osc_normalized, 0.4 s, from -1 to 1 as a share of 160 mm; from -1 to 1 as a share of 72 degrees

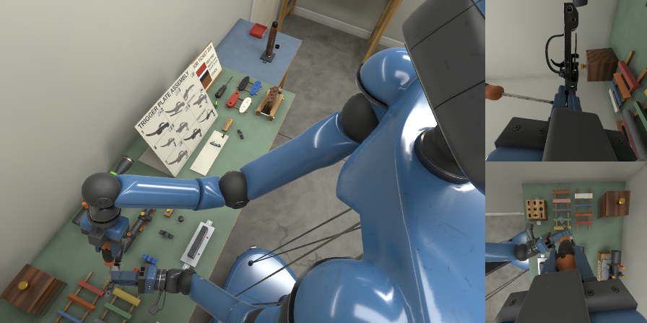R 541 200 362, 1 30 -95, 99 14 5, 33. L 547 242 169, 92 38 14, 1 32 -95, 7. Base. Camera 219 300 1150, 12 -54 -84, -92 -38 12

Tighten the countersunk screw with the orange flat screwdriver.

[0.012, -0.023, -0.011, 0.000, 0.000, 0.000, 0.51, 0.000, 0.000, 0.000, 0.000, 0.000, 0.000, 1.00, 0.000, 0.000, 0.000]
